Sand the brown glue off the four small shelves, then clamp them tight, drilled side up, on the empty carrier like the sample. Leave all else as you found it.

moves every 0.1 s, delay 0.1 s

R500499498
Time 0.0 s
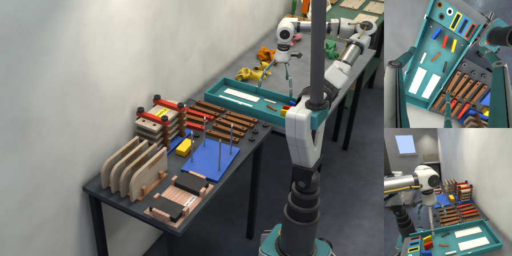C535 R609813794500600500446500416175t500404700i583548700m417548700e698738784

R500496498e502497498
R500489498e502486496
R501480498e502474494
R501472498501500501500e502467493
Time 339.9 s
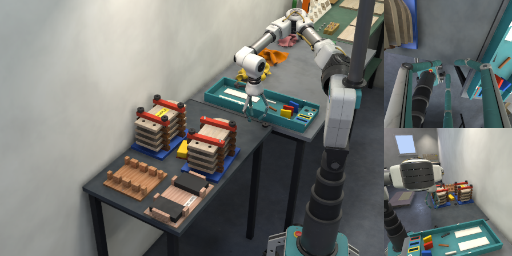C535 R578831750507600507569490572041t500473699i523513700m477513699e628736810

R536536543502480498500e558530515
R534534540502481498500
R530529535502483498500
R525524529501486498500
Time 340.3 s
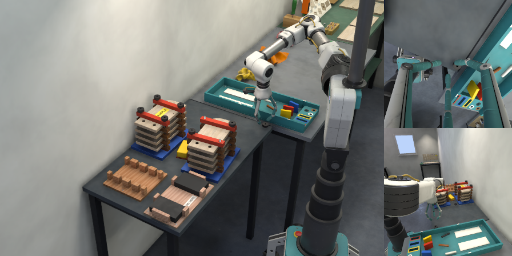C535 R590844765507599511550487586041t500473699i523513700m477513699e647745815

R516515519501491499500
R508507509501495499500
hold
hold
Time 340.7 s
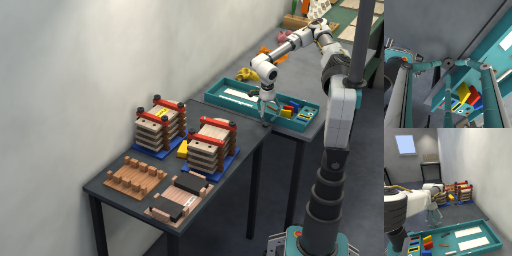C535 R594848771508599512542486590041t500473699i523513700m477513699e654748815

hold
R501499499
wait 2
R500503499500506501500
R499507500501511502500
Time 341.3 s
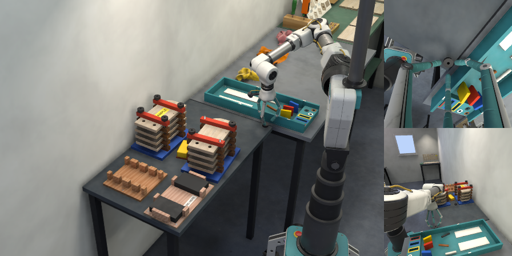C535 R594848771508599512544486589041t500473699i523513700m477513699e654748815

R499513501501513502500
R499516500501512502500t500502500i497498500m502499500
R500515499501508501500t500504500i495497500m504497500
R500511499
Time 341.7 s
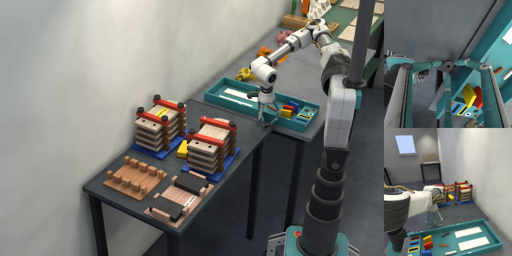C535 R593854771507599512556486582036t500475699i521512700m479512699e652749815

R500506499500502500500t500504500m504498500
Ri496498499m504498499
Rt500506498i491495497m508495497
R500499497t500509497i486492495m513492495
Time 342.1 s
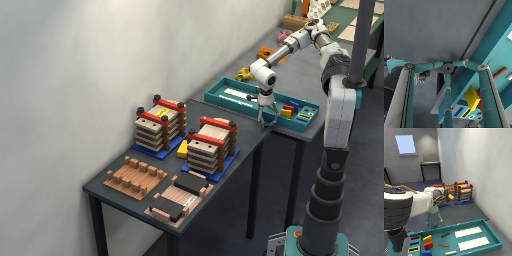C535 R593855771508599512558486581029t500478699i518510699m482510699e651749815

R498499495t500509497
R497499493m513494496
R497499493
R498499494
